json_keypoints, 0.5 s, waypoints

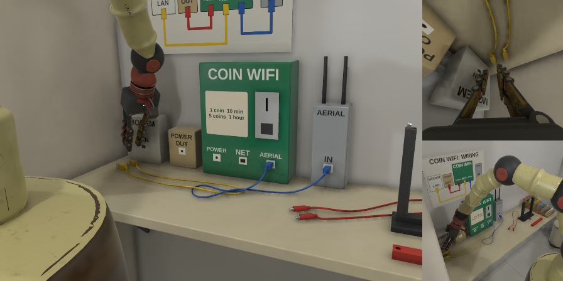R 726 149 79, 33 39 -86, -77 64 -1, 22. Camera -227 -362 350, 93 27 -25, 27 -96 -3
{"arm": {"points": [686.3, 102.5, 182.5, 741.8, 135.3, 79.1, 709.3, 162.3, 78.9]}}

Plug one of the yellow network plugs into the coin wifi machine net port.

{"arm": {"points": [696.3, 108.8, 135.7, 739.8, 130.7, 23.5, 700.0, 156.8, 23.2]}}
